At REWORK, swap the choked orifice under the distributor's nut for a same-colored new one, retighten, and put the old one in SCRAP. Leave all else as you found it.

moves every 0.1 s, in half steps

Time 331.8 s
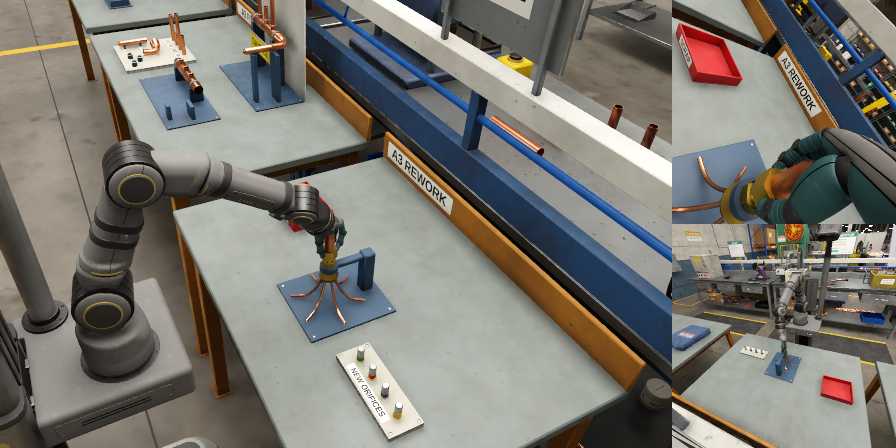C539 R503708496501600498552501585027t514519604i520559606m505558605e424628447

R504500500504370502500t498515496i499492498
R504498500502362504500
R504500500502360504500
R504500500502360504500
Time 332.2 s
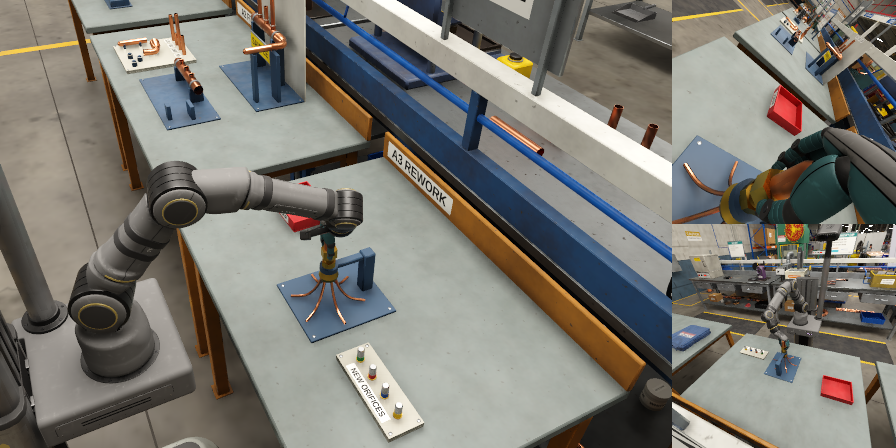C539 R503708496501600499473501596027t514519604i520558605m505558605e441636446

R502500500502362504500
R502500500502362502500
R502500500500364502500t498514497i499494499m500494498
R502500500500396502500t499506499i499498499m500497499
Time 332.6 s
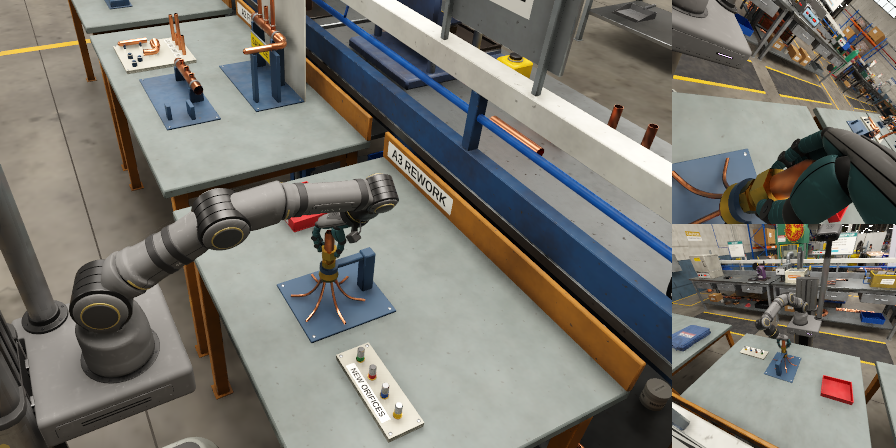C539 R503708496501600500411501546027t514519604i521559605m505558605e456654453

R502500500500438502500t500499500i499500500m500500499
R502498498500478502500t500499500i500501500m500501500
R500498498500502502500t499498500i500501500m500501500
R502498498500542502500t499498500i500502500m500502500
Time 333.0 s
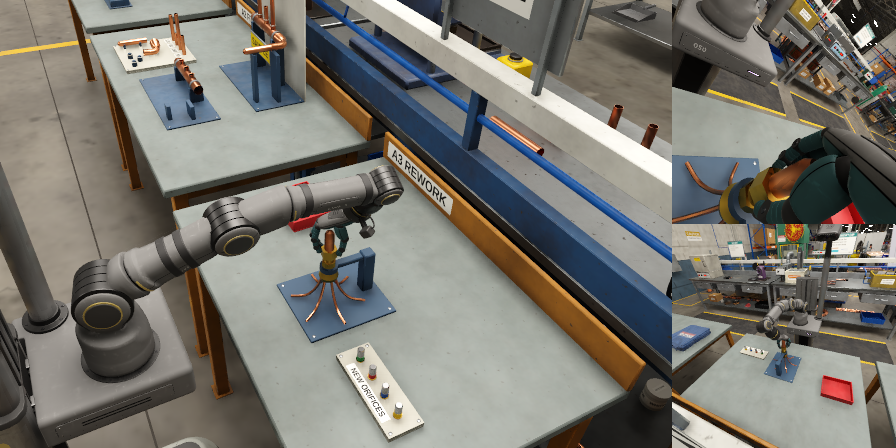C539 R503708496500600500405500532031t515517605i521561605m505560605e459663458

R500498498500588502500t499495500i500504500m500505500
R500498498500622502500t498493500i500507500m500508500
R500498498500636500500t498495500i499507500m500506500e423384444
R500500498500640500500t499498500i499504500
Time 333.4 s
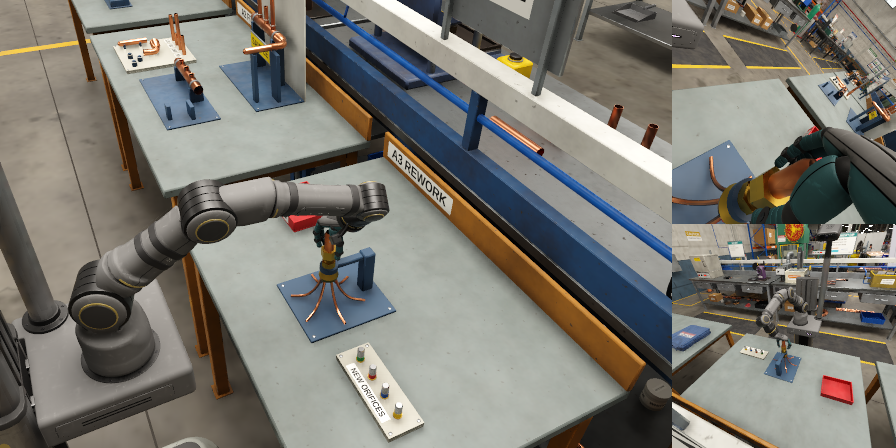C539 R503708496500600500438500579043t514511605i520567606m505567605e451647448

R500498498500642500500t499500500i499500500
R500500498500640500500i500499500
R500500498500640500500
R500502498500634500500
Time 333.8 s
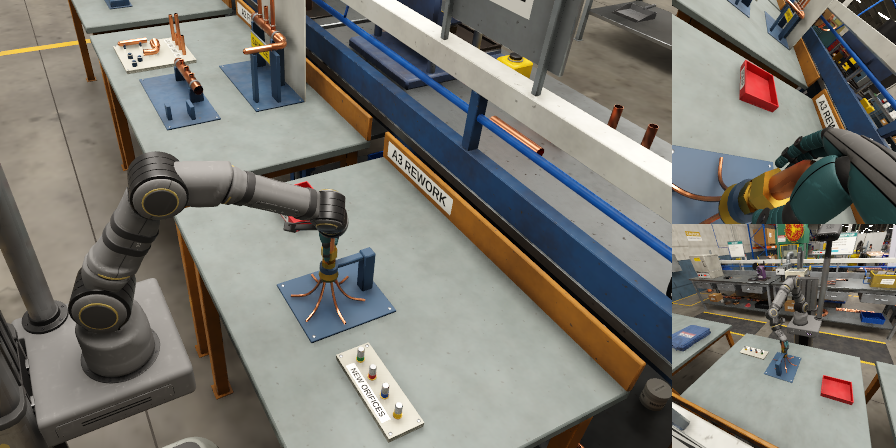C539 R503708496500600499529501596044t513511605i520568606m505567605e434632445

R500500498500628500500
R500500498500616500500
R502498500500602498500
R502500502500592498500
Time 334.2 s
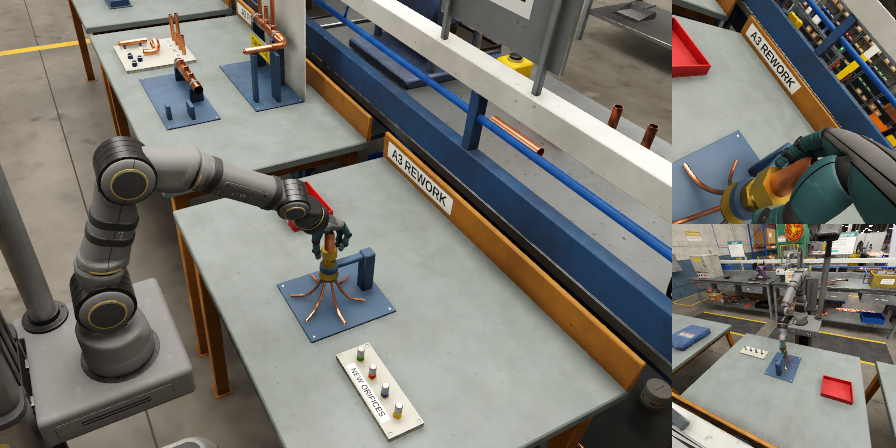C539 R503708496499600499583501556044t513511605i520568606m505568605e421627448

R502500502500586498500
R502500502500590498500
R502498500498592498500
R504498500498602498500e489516570
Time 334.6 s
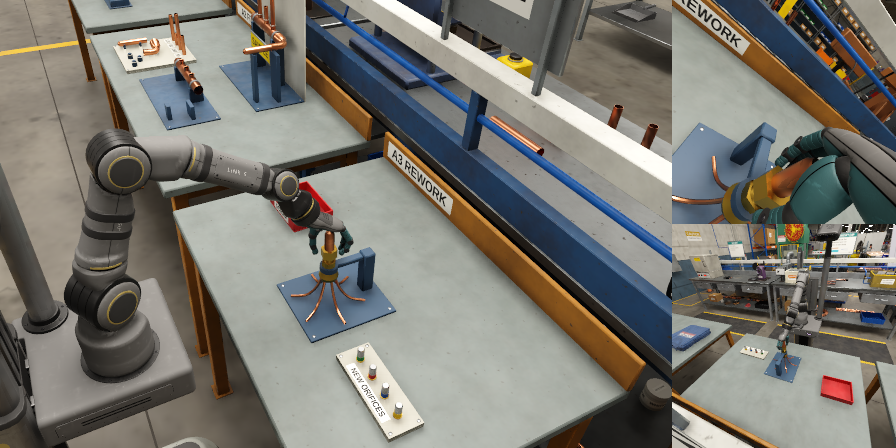C539 R503708496499600500600501506044t513511605i520568606m505568605e416627454

R506498498498616498500
R504498500498630498500
R504498500498638498500
R502500500498640500500
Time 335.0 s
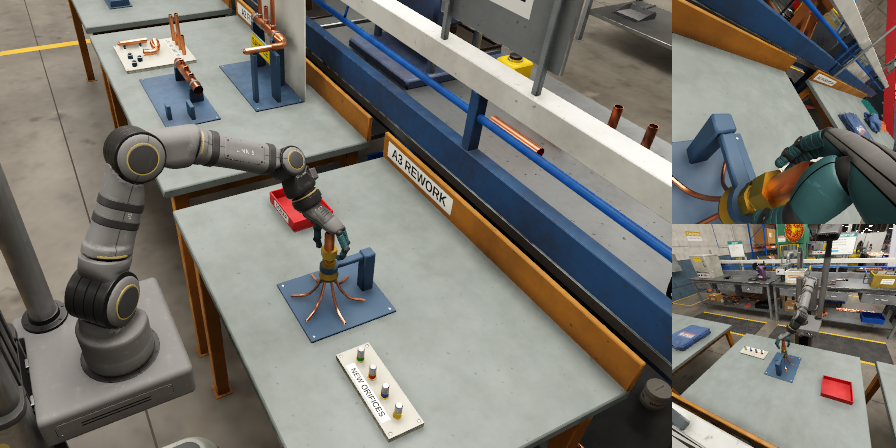C539 R504707496500600501576500435044t513511605i520568606m505568605e418633470

R500500500498640500500
R498502500500640500500t500504500i500496500m500495500
R498502500500638500500t500505500i500495500
R500502500500620502500t500505500i500495500m500495500
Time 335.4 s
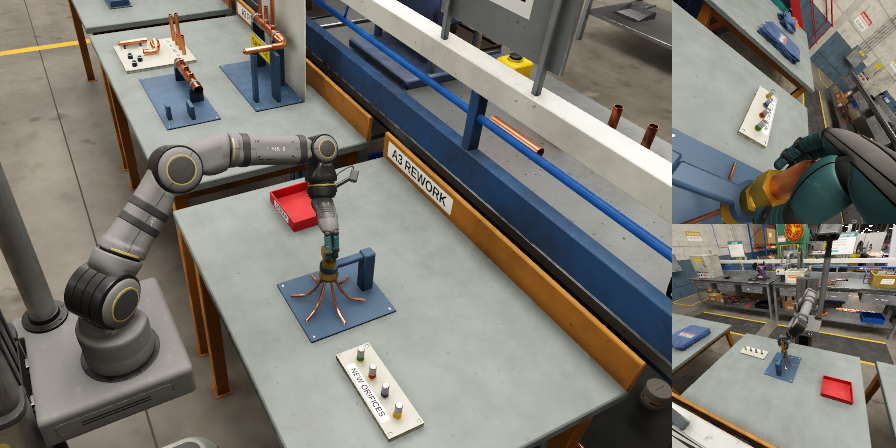C539 R503707496501600500502500400037t513514605i520564606m505563605e430649483

R500502498500578502500t500504500i500494500m500495500
Rt500504500i500494500m500495500
Rt500504500i500499500m500499500
R500498500500500502500t500505500m500501500
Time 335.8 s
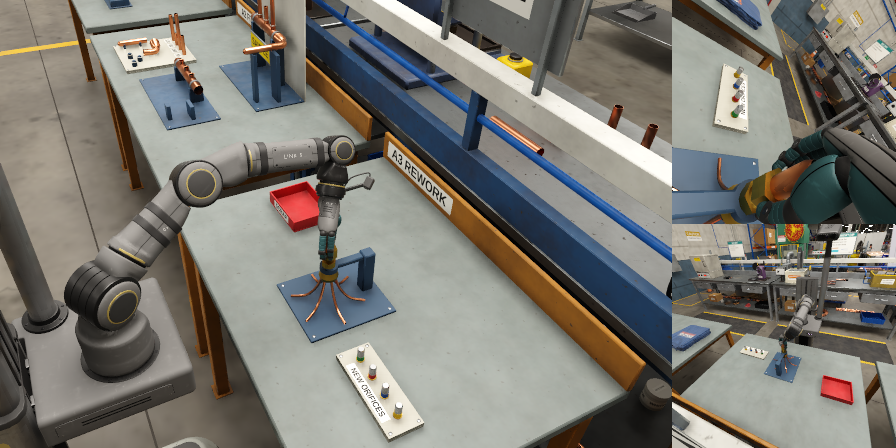C539 R503708496500600500478500402030t513518605i520561606m505561606e438657483

Rt500502499i500497499m500498499
Rt500507498i499492498m500494498
Rt501512497i499489498m500490497
R500498498500482500500t501515496i499489498m500490497
R502498500500440498500
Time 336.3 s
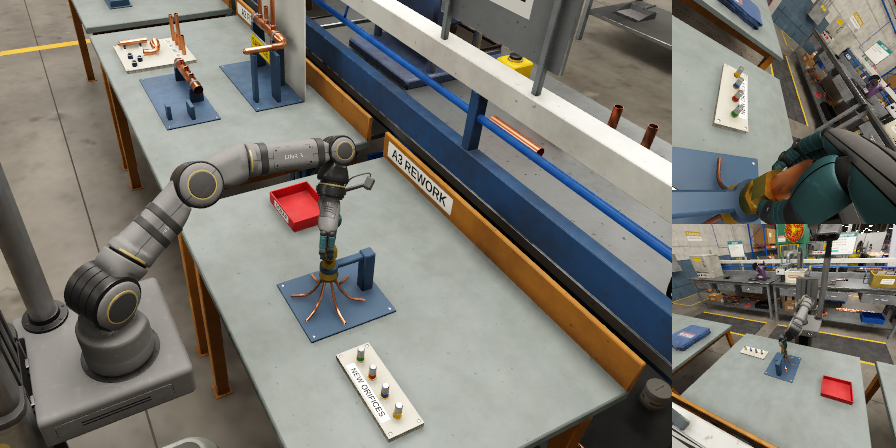C539 R503708496500600500480500402027t513519604i520559605m506559605e438657483

R502498500502398498500
R500498500502370500500
R500498498500360500500i499491498
R500498500500358500500
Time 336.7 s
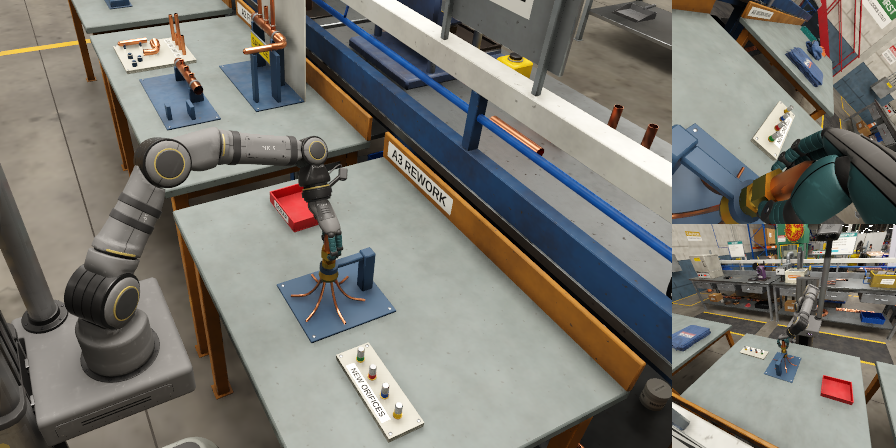C539 R504708496500600500545500411027t512519604i520558605m506559605e423642479

R500498500500360500500
R500500500500360500500
R500500500500366500500
R500500500500380500500
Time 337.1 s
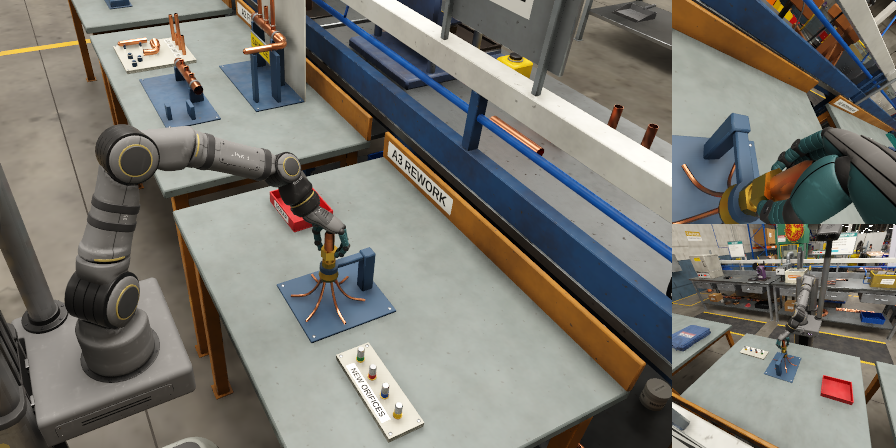C539 R503708496500600500597500475027t513519604i520559605m506558605e416629463

R500500500502394500500
R500500498502404500500
R500500498502410500500
R500500498500414500500
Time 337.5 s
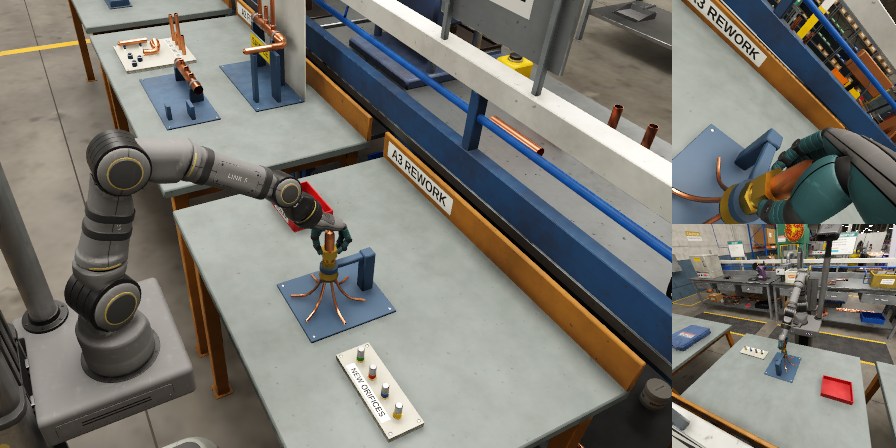C539 R503708496500600500594500535027t513519604i520559605m506559605e417626452

R500500498500414502500e539506457
R502500498502404502500
R502500498502392502500
R502498500504380502500
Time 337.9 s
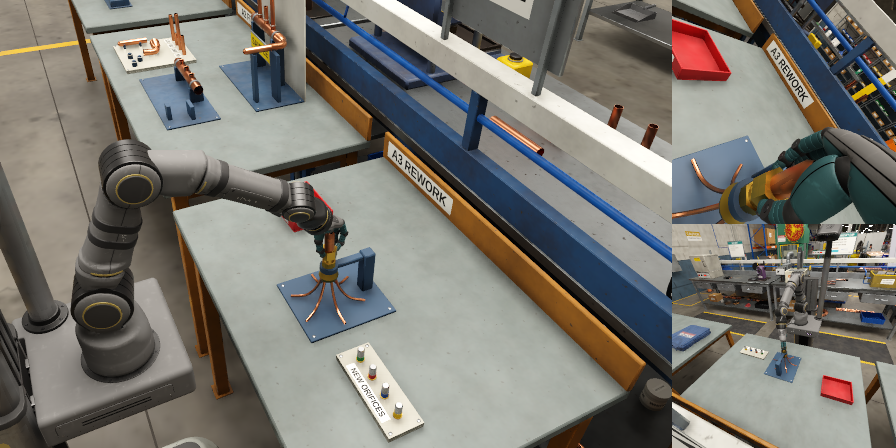C539 R503708496501600498561501580027t514520604i520559606m506559605e425628445

R502498500504370502500
R502498500504364504500
R502500498502360504500
R502500498502360502500
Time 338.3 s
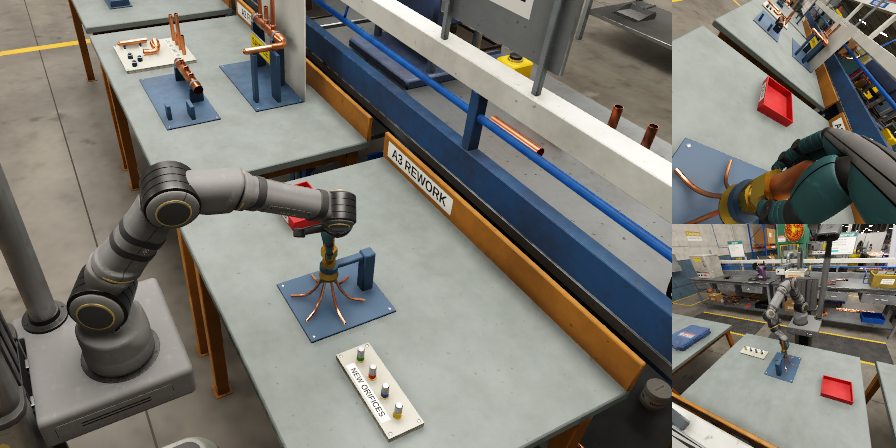C539 R503708496501600499486501599027t514519604i520559605m506558605e441636443

R502500498502360502500
R502500498500362502500
R502500498500364502500t500514497i499492498m499494498
R502500498500392502500t500506499i499496499m500497499
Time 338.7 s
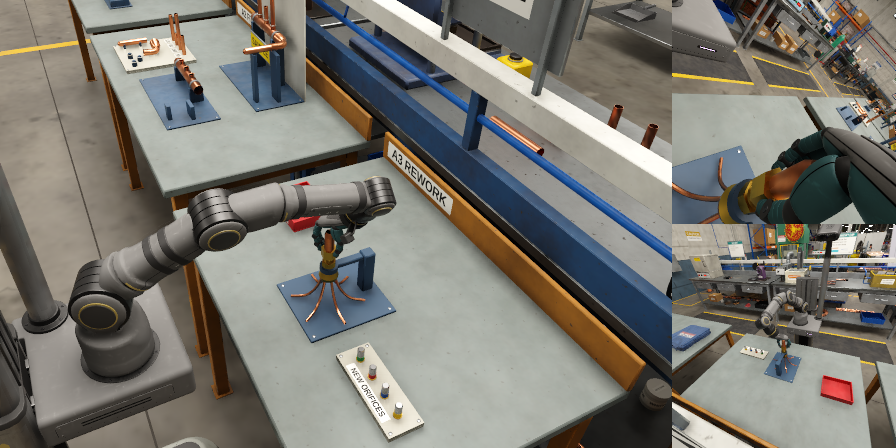C539 R503708496501600500417500555027t514519604i520559606m506559605e456655451

R502500498500434502500t500499500i500499500m501500500
Ri500501500m500501500
R502498498498498500500t499498500i500501500m500501500
R502498498498536500500t499498500i500501500m500502500
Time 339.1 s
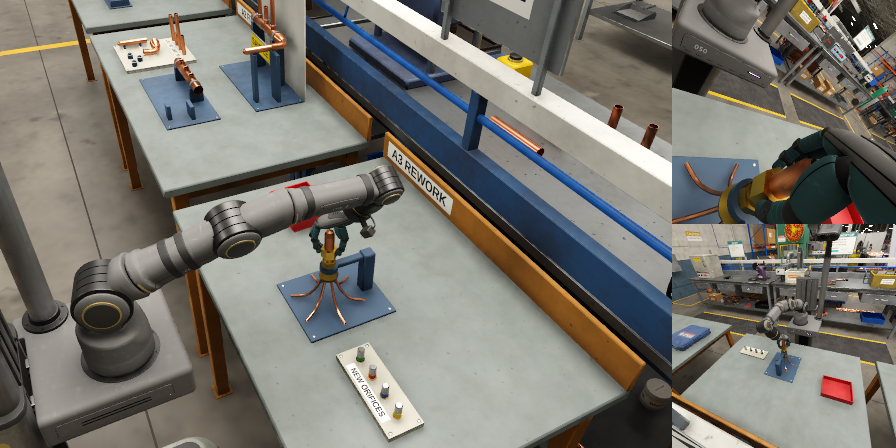C539 R503708496500600500405500530031t515518604i520561606m506561605e459664457

R502498498500578500500t499496500i500503500m500504500
R500498498500610500500t499494500i500507499m500507499
R498498498500624500500m499507499
R498498500500628500500i500504500m499504500
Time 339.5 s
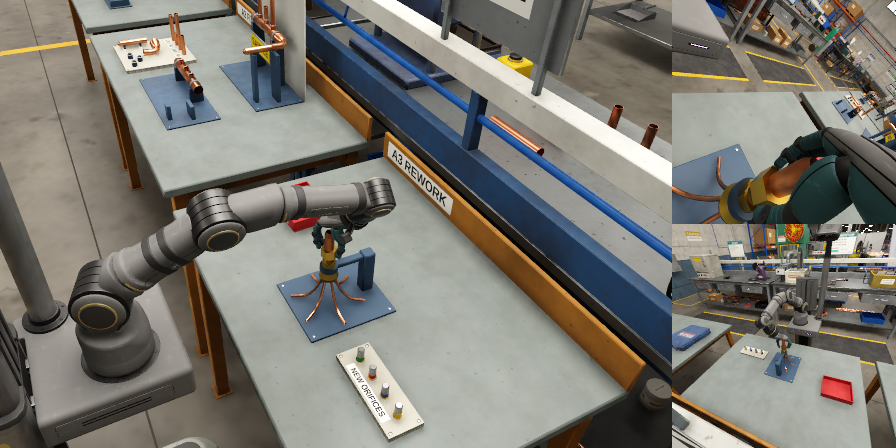C539 R504708496500600499433501574042t514512604i520567605m506567605e453649447

R500498498502630500500i500501500m499501500
R500498498502628500500
R500500498500628500500m500499500
R500500498500628500500
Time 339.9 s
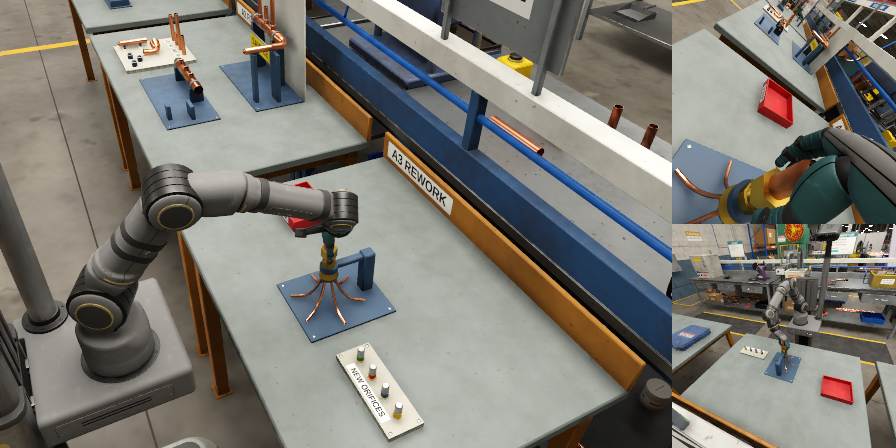C539 R503707496500600500504500600044t513511604i520568605m505568605e437634442

R500500498500626500500
R502500498500616500500
R502500500500602500500
R502500500500592498500
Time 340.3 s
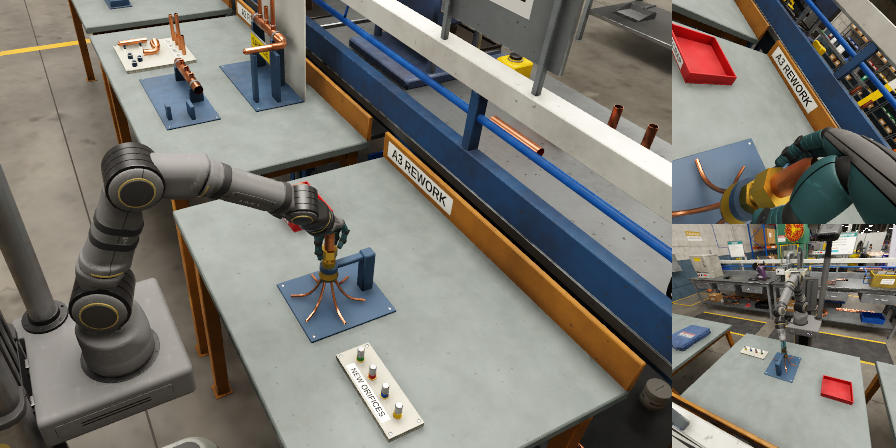C539 R503708496499600499569501573044t513511604i520568605m505568605e424627445

R500498502500586498500
R500498502500584498500
R502498502500582500500
R502500500500592500500
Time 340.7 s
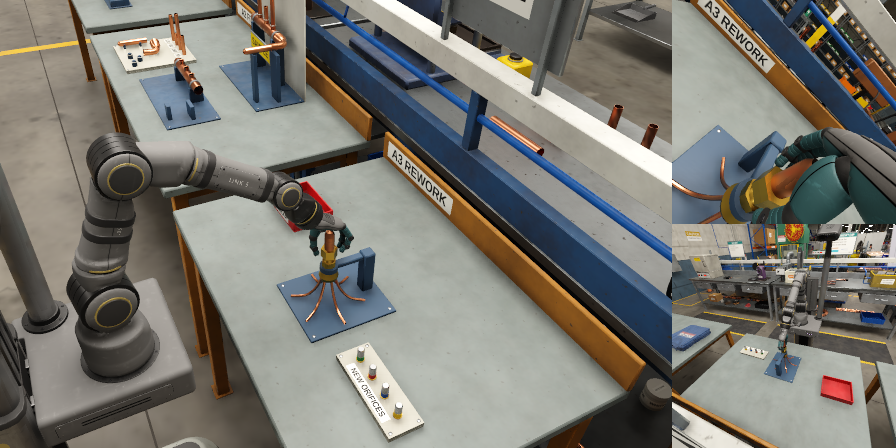C539 R503708496499600500595501531044t513511604i520568605m505568605e418626451

R504498498500608500500e493514564
R504498498498622498500
R504498500498628498500
R504498500498630498500
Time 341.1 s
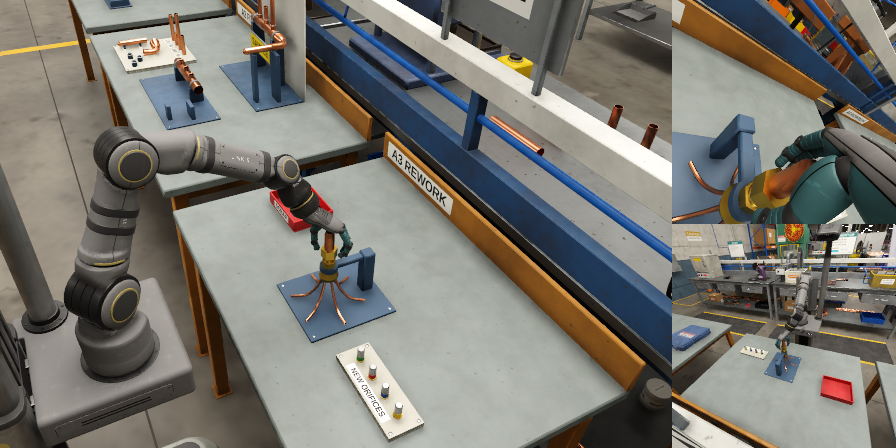C539 R503707496499600501594501465044t513511604i520568605m505568605e418630462

R502500500498630500500i500499500
R500500500498628500500t499505500i500495500m500496500
R500502500498626500500
R498502500500600500500i500495500m500496500
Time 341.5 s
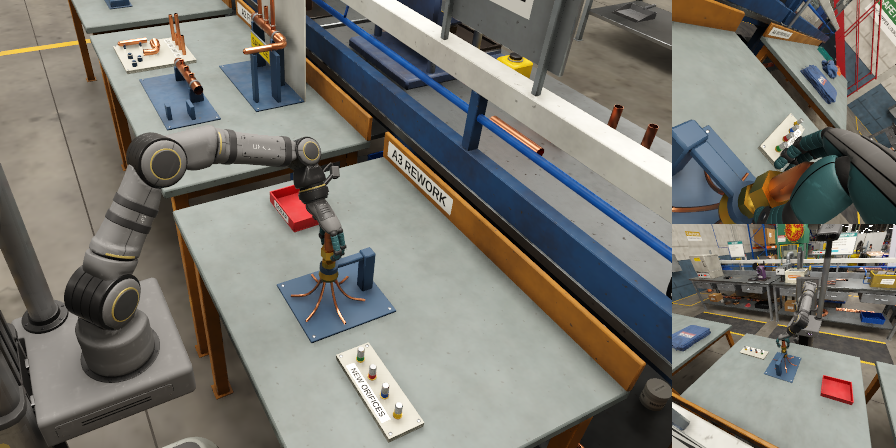C539 R504707496500600500550500413040t513513604i520565605m505566605e426641477

R498502500500558502500t500504500i500495500m500496500
R498500498500522502500t500504500i500495500m500496500
Ri499500500m500496500
Rt500504500m500496500
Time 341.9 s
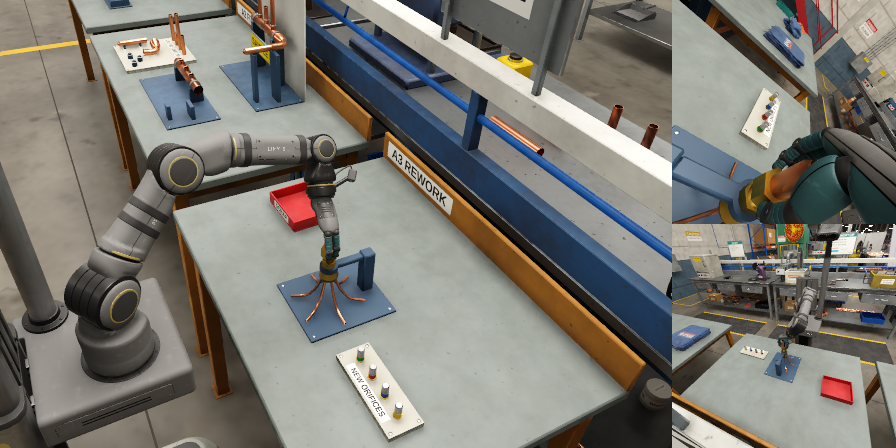C539 R503707496500600500517500401030t513518604i520562605m505561605e431647480

Rt500501500i499499500m500500501
R502500498500472500500t501506499i500495499m500498499
R502500498500430500500t501512497i500492499m500494498
R502498498500392500500t501516496i499492498m500492497
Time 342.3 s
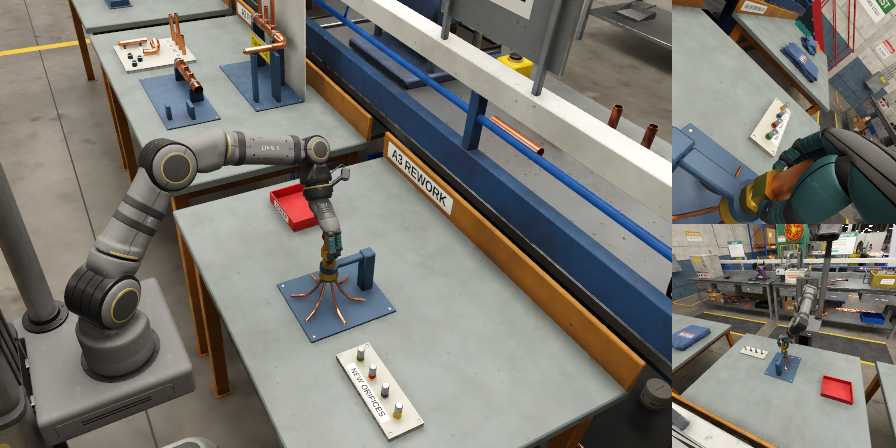C539 R503708496500600500539500408028t513519604i520560605m505559605e428644479

R500498498500376500500t501515496m500494498
R502498498500370500500t501516496i499491498m500493498
R500498498502370500500
R500498498502372500500
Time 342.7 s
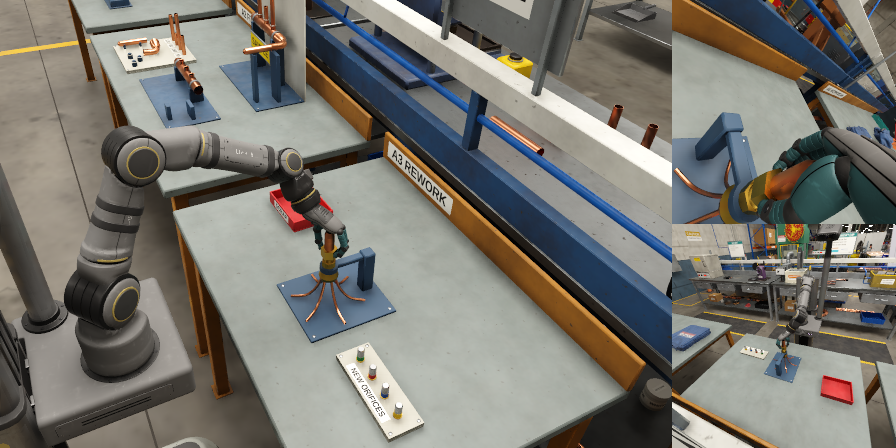C539 R503708496499600500592500462027t513520604i520560605m506559605e419631466

R500500498502374500500
R500500500502382500500
R500500498500394500500
R502500498500406500500e523496446
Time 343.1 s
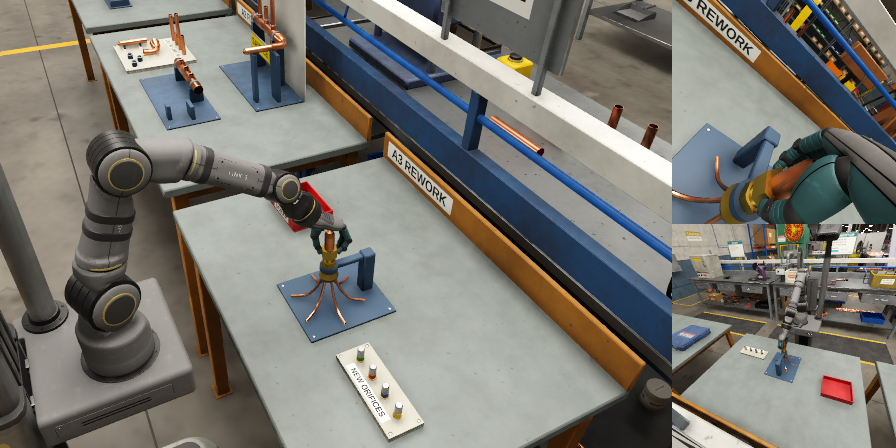C539 R503708496500600499595501530027t513520604i520560605m506559605e417626453

R502500498500412500500
R502500498502414500500
R502500498502412502500e547512457
R502500500504402502500
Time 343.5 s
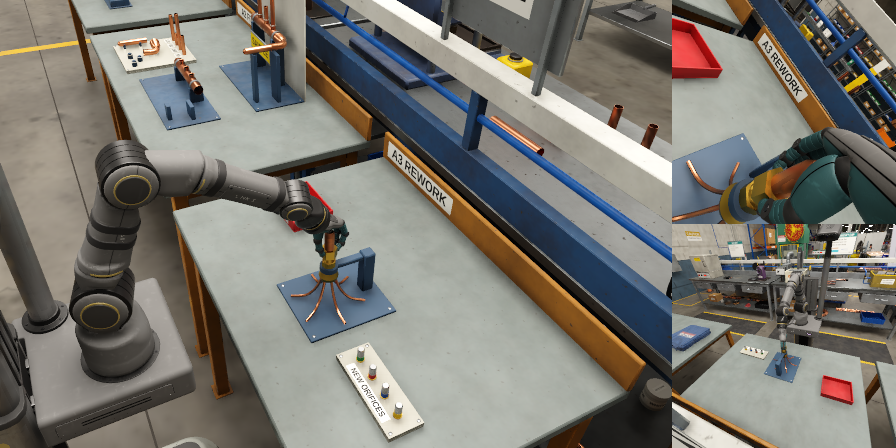C539 R503708496501600498568501574027t513520604i520560605m506559605e423627445

R502498500504388502500
R502498500504376502500
R502498500504370502500
R502498500502370502500
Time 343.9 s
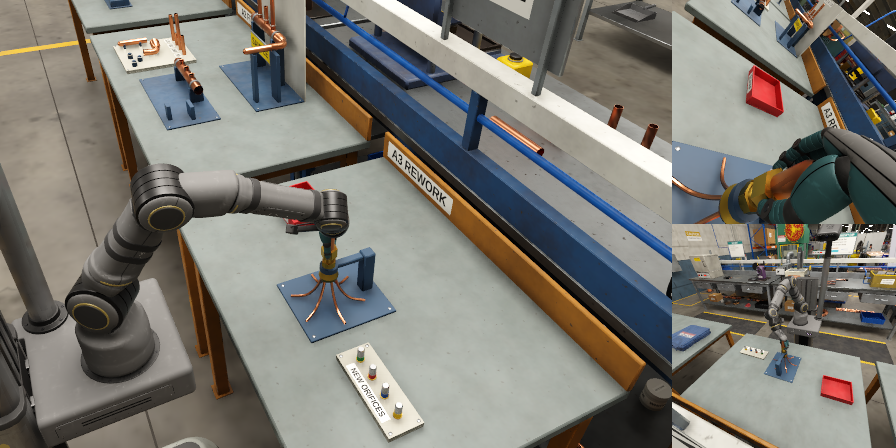C539 R503707496501600499501501600027t513520604i520560605m506559605e437633439

R502500500502370502500
R502500500500370502500
R502500500500370502500
R502496500500398502500
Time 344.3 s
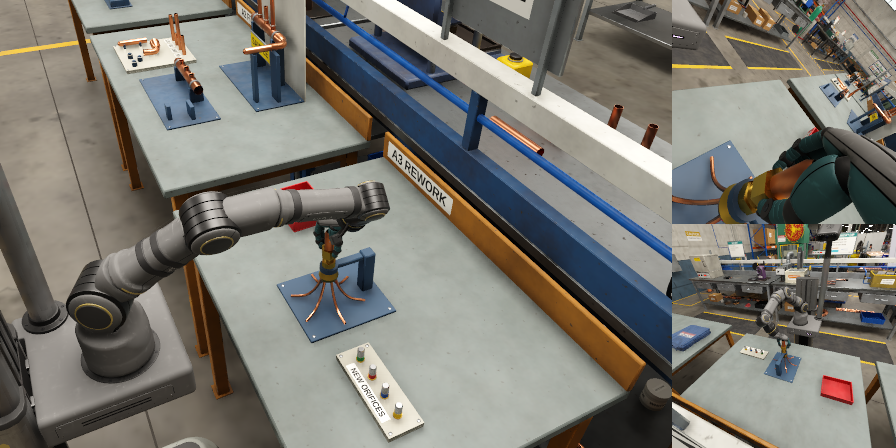C539 R503707496501600500430500572027t513520604i520560605m506559605e453648442

R502492500500440502500
hold
R500494498
hold
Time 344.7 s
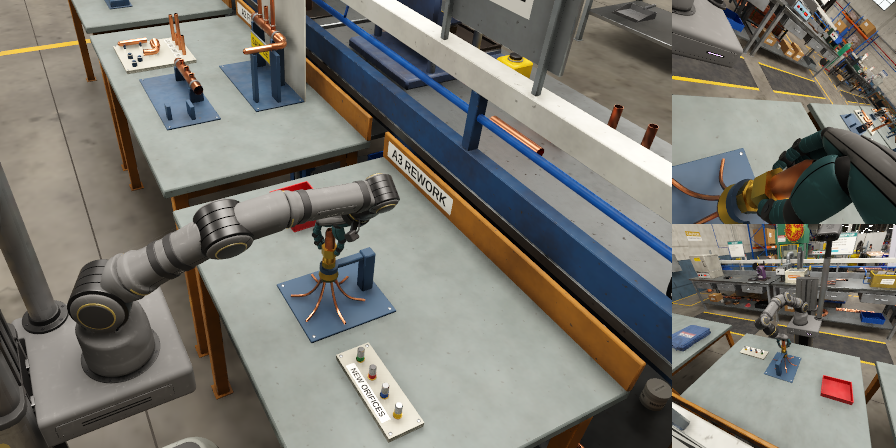C539 R503707496500600500419500559027t513520604i520560605m506559605e457655447

R500498498500500500500
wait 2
R500486500500504500500
R500466500500510500500
R500440500500516500500
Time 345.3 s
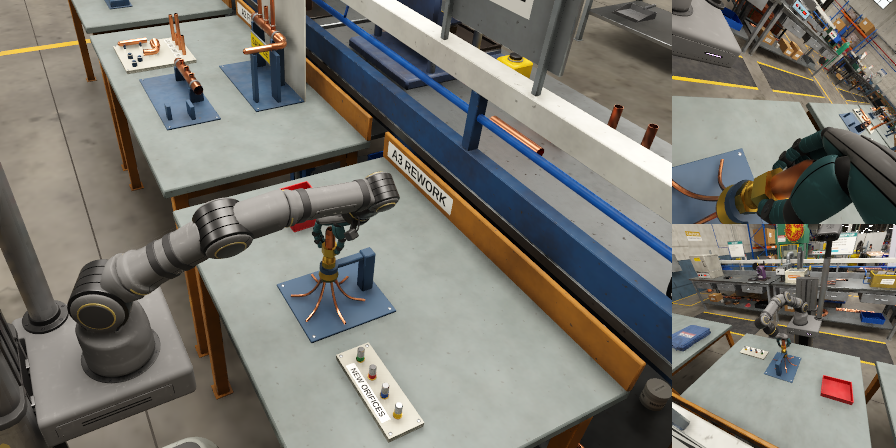C539 R503705496500600500420500560027t513520604i520560605m506559605e457654447

R500420498500522500500
R494414506500540500500
R484418518500562500500
R473442533500580500500
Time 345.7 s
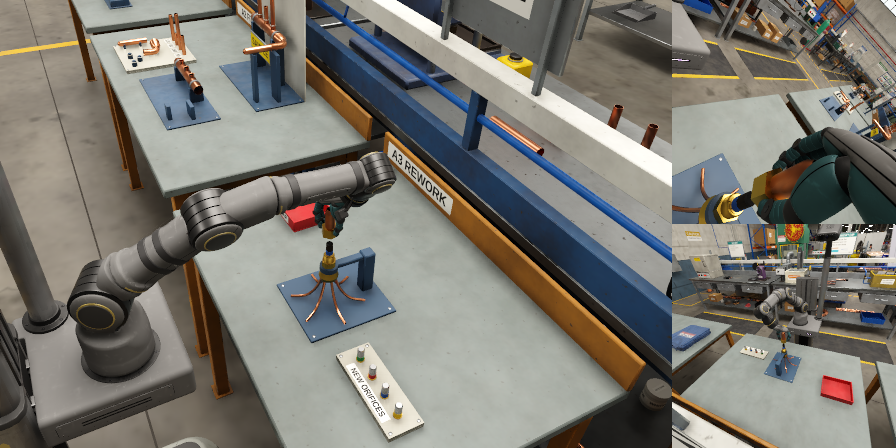C539 R503691497500600500435500576027t513520604i520560605m506559605e452647445

R467472543500590500500
R465498543500588500500
R469510541502578500500
R475510531502562500500
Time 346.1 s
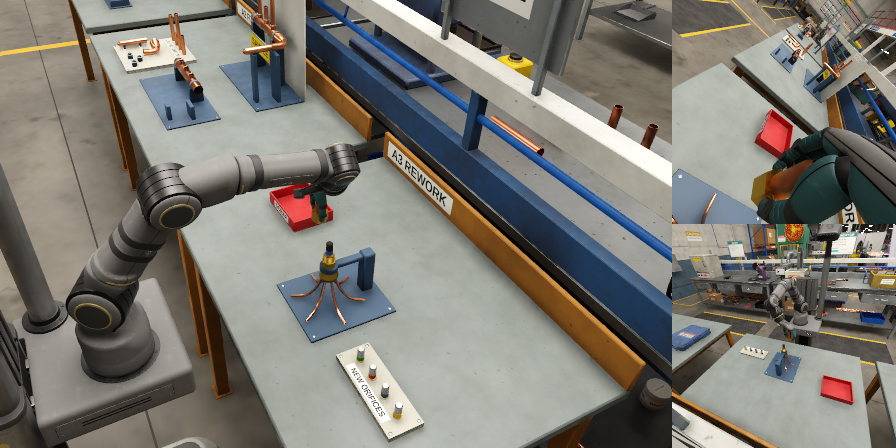C539 R497688504500600500482501598027t513520604i520560605m506559605e437633442

R483508524502548500500
R488504516500530500500
R494502508500516500500
hold
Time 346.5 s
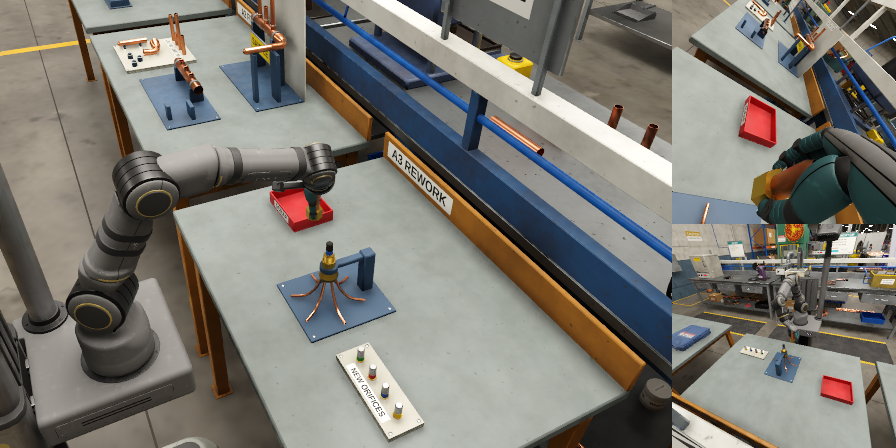C539 R494690508500600500504500600027t513520604i520560605m506559605e430630442

hold
R500500500500502500500
R492506508500516500500
R484514520500534500500
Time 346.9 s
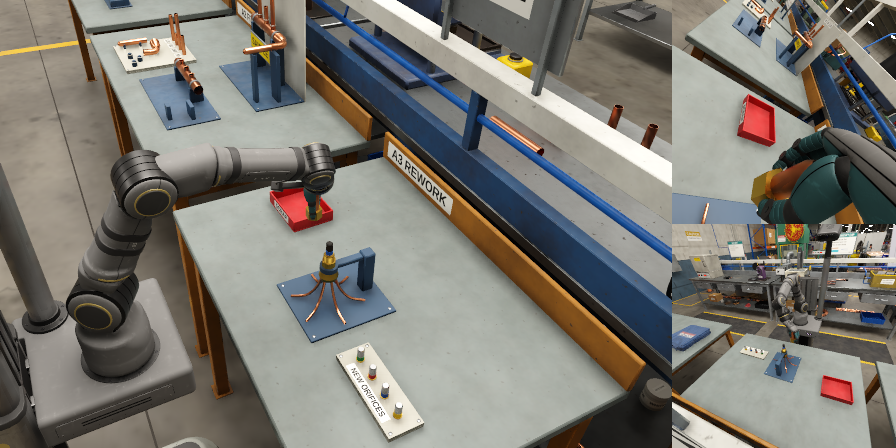C539 R494690508500600500507500600027t513520604i520560605m506559605e429629442

R473526535500556500500
R465534543500570500500
R463544545500578500500
R463546543500580500500
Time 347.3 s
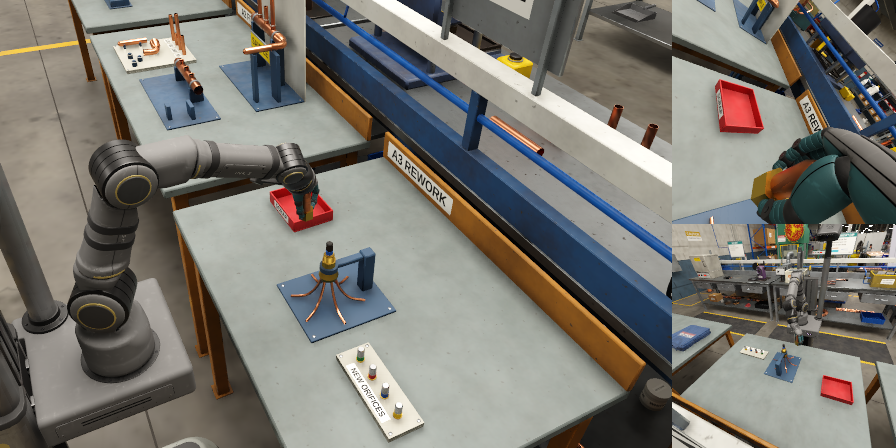C539 R489696515500600499544501590027t513520604i520560605m506559605e420626445

R465550543500578500500
R467554541500578500500e475500543
R471560539500576500500e481506556
R473568537500578500500e485512572
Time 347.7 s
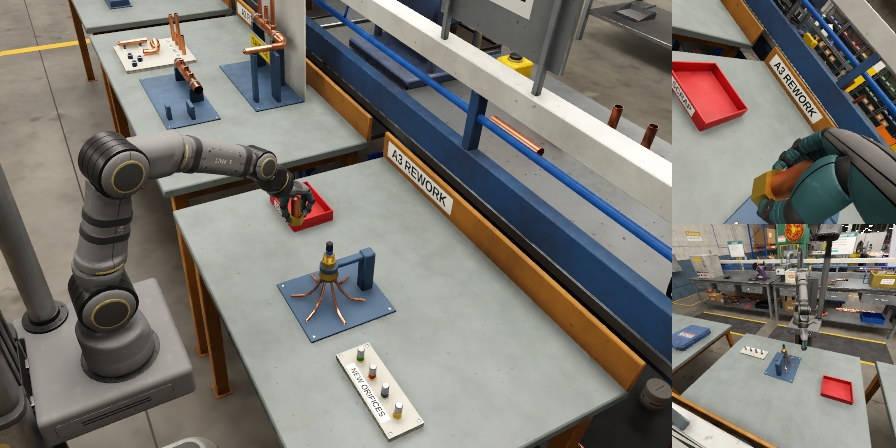C539 R482706522499600499579501561027t513520604i520560605m506559605e416626451

R477590532500584498500
R481610528500588498500
R486616520500582496500
R492606514500570496500
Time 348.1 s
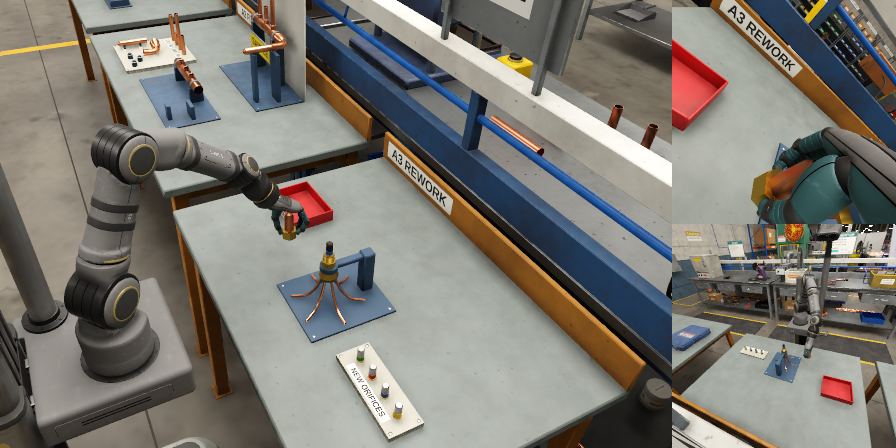C539 R478723528499600500599501516027t513520604i520560605m506559605e415632468

R496586506500552498500
R496570502500538498500
R498556500500526500500
R498550500502518500500
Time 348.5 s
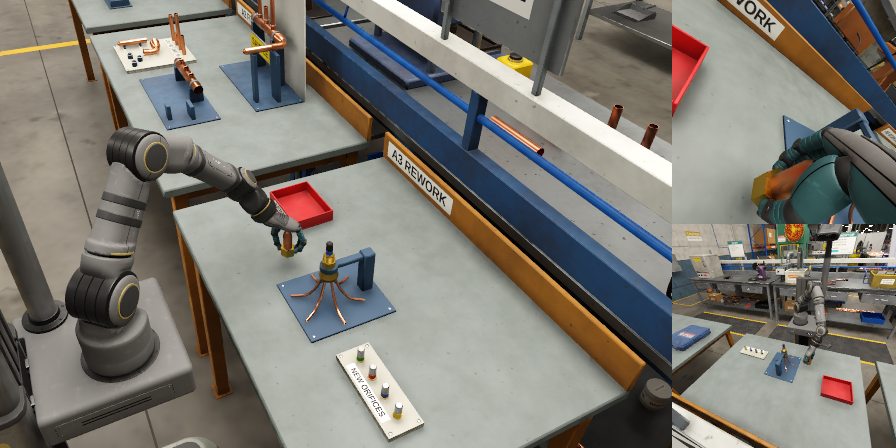C539 R477737529500600499599500490027t513520604i520560605m506559605e416640480

R500544500
R500540500500504500500t501512497i500494499m499494498
R500526500t500504500i500498500m500498500
Rt500499500i500501500m500501500
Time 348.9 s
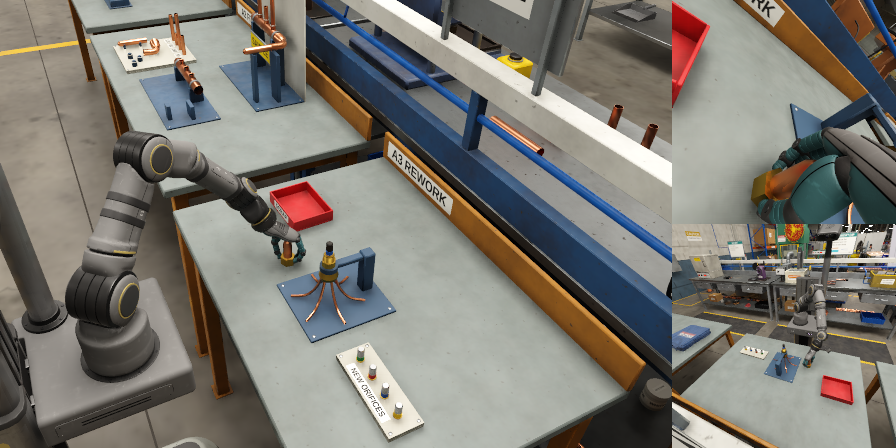C539 R477744529500600500599500485028t513519604i520560605m506559605e416644484

Rt500499500i500501500m500501500
Rt500499500i500502500m500502500
R502500498t500498500i500503500m500503500
Rt500494500i500506500m500506500
Rt500491500i500508500m500508500
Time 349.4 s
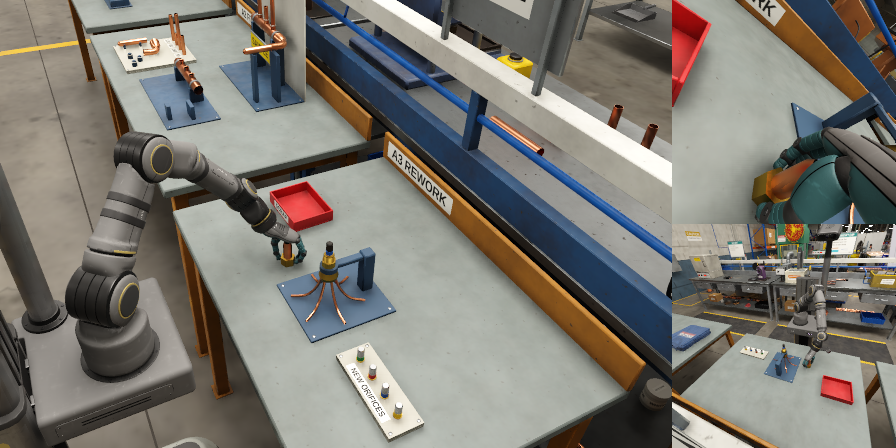C539 R477744529500600500599500485035t512516605i520564605m506564605e416644485

Ri500506500
hold
hold
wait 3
R500478498
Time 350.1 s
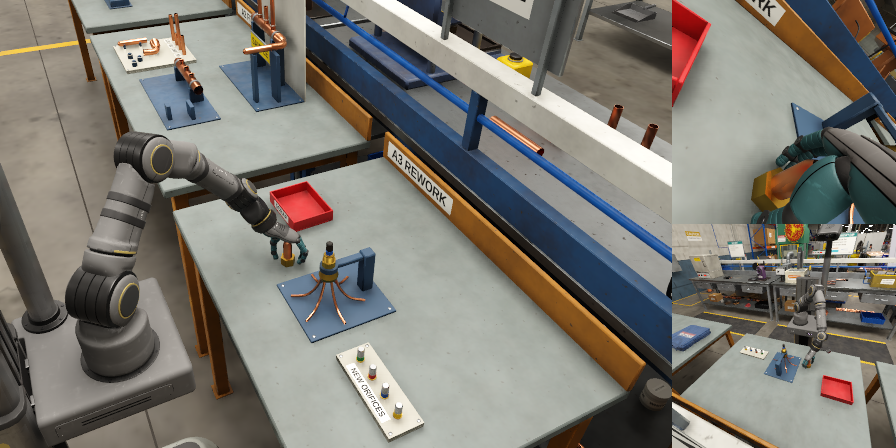C539 R477744529500600500599500485049t512509605i520570605m506570605e416644485

R500454498
R502422498
R502402496502502500500t500504500i500497500m500497500
R508382486512512494500t500506500i500495500m500495500
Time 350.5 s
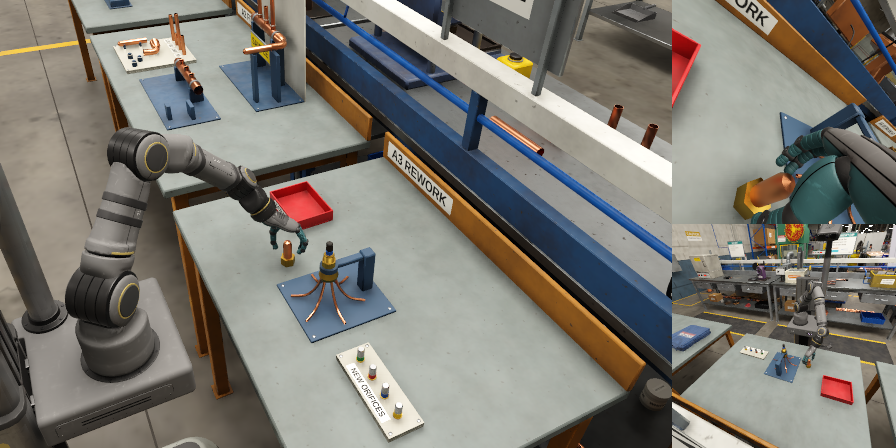C539 R477733529500600500599500485048t512509605i520570605m506569605e415639479

R511372472524524488500i500495500
R519370452538540477500t500505500i500495500m500495500
R523376438547552471500t500504500i500495500m500495500
R530388423553558467500t500502500i500498500m500498500
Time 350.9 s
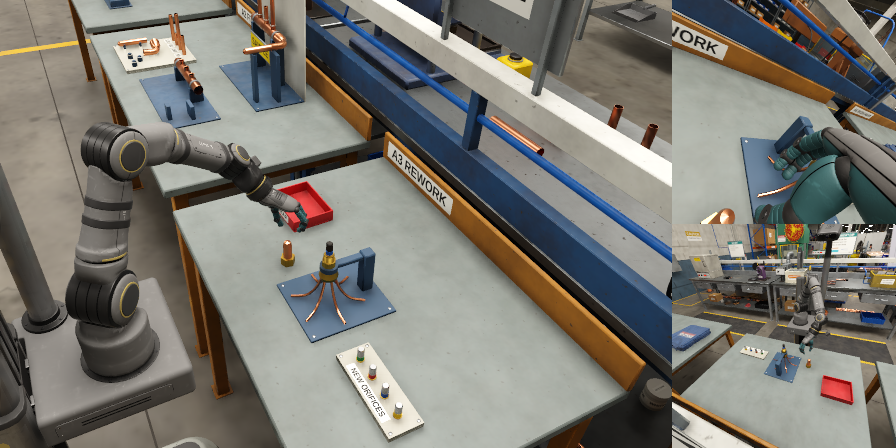C539 R480711523513598518594494465035t512515605i520563605m506563605e410629465

R536402411555560467500t501508499i500496500m500496499
R546428397553556469500t500501500i500499500m500499500
R550454387549552471500t500507499i500496499m500496499
R550480391540542477500t500498500i500501500m500501500
